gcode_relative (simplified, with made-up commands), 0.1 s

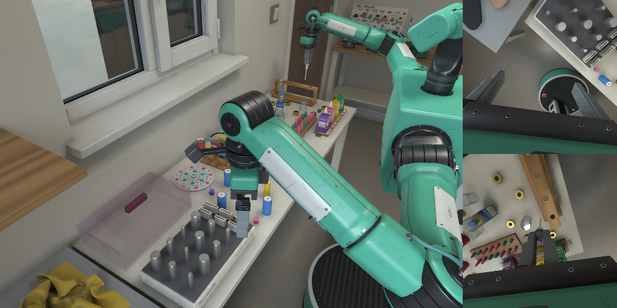R 516 -624 234, 1 0 -100, -38 -93 -1, 11. L 419 555 315, 1 2 -100, 35 -94 -1, 110. Base. Camera 255 1016 783, 31 -77 -56, -93 -38 0

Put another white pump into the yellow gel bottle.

T1 G91 G1 X-18.9 Y11.7 Z-2.7 A0.1 B0.0 C0.6 S8.4
